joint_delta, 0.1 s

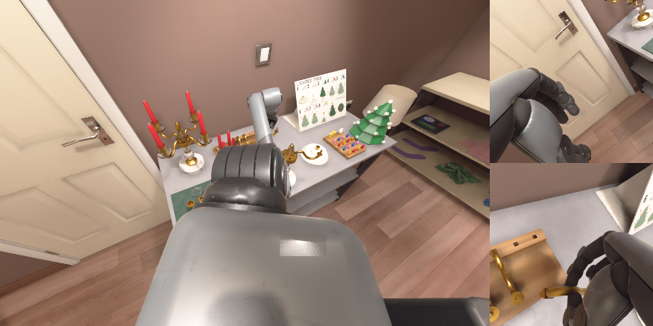R joints -16 25 77 93 13 -94 44, 33 -753 146, 24 21 -95, -42 -86 -29, 0, tips 14 35 107, 24 53 109, 6 45 63, -14 43 56. L joints 62 75 -38 125 99 -68 4, 509 101 411, 2 -1 -100, -48 88 -1, 39, tips 17 -19 124, 26 -75 125, 6 -75 125, -13 -40 67. Torso joints 718. Base. Head -84 50. Camera 58 -77 688, 7 -64 -77, -99 -10 0

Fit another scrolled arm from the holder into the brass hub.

R469486516542554483413500t507519490i499481486m500500500r500500500 L500500500500500500500501t500500500i500500500m500500500r500500500 B500500500
